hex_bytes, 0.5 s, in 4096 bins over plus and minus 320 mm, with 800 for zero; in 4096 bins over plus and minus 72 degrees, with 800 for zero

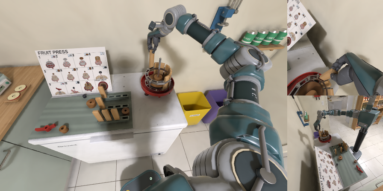R 50 331 622, -5 100 1, -55 -4 84, 7, tips 15 34 124, 24 56 126, 6 57 125, -10 40 63, -21 38 55. Base. Camera 601, 0 77 63, 100 0 0

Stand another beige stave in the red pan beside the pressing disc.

8027F686E800800800FFF800800800800800800800800800800800800800800800800800800
